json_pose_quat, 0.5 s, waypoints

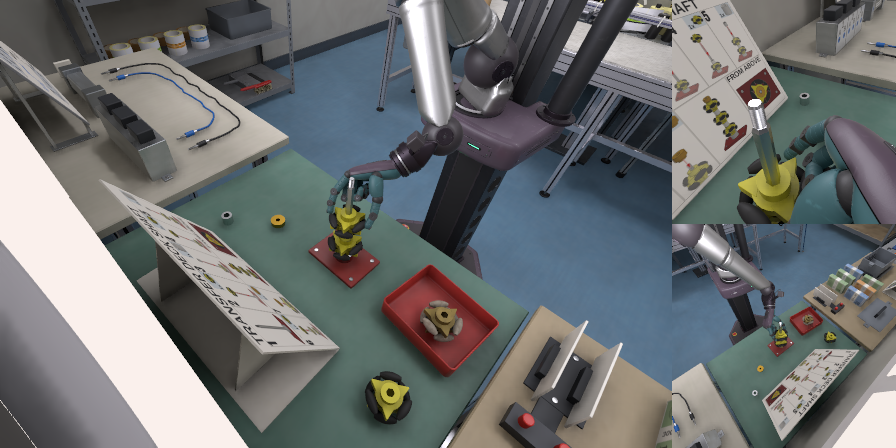R 515 59 143, 60 27 -75, 42 -91 0, 49, tips 15 3 125, 15 90 126, 7 45 63, -10 43 56, -22 42 51. Camera 852 410 655, -44 -51 -74, -79 61 4
{"arm": {"position": [0.515, 0.059, 0.143], "rotation": [0.074, -0.915, -0.200, -0.344], "gripper": 0.049, "thumb": [0.015, 0.003, 0.125], "index": [0.015, 0.090, 0.126], "middle": [0.007, 0.045, 0.063], "ring": [-0.010, 0.043, 0.056], "little": [-0.022, 0.042, 0.051]}}

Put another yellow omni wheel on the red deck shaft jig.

{"arm": {"position": [0.515, 0.059, 0.142], "gripper": 0.051, "thumb": [0.016, 0.001, 0.125], "index": [0.015, 0.092, 0.125], "ring": [-0.011, 0.042, 0.056]}}
